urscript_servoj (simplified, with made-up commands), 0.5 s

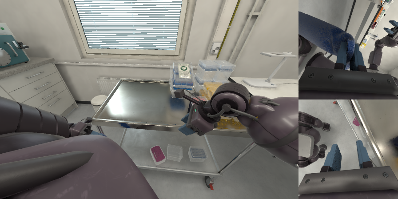R joints 97 26 -65 108 -98 74 -16, 498 167 963, -10 42 -90, 91 41 8, 36. L joints -43 17 41 132 117 -70 10, 221 408 854, 64 -64 -42, 38 -21 90, 11. Torso joints 151. Camera 237 67 1267, 51 62 -60, 77 -64 0
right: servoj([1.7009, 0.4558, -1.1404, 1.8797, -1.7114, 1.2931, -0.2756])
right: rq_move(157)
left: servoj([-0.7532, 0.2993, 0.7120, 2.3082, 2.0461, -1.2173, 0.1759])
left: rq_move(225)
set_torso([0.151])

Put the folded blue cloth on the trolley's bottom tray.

left: servoj([-0.7570, 0.2831, 0.7088, 2.3055, 2.0399, -1.2047, 0.1743])
left: rq_move(237)
